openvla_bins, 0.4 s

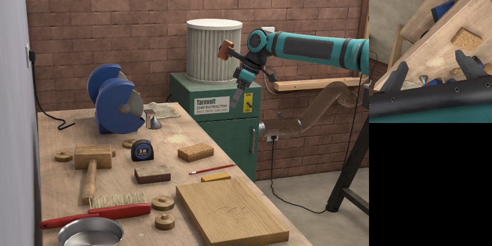R 178 -77 1721, -38 86 33, -24 25 -94, 94. Camera 660, 1 -94 -33

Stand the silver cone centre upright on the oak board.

74 130 175 135 96 153 218
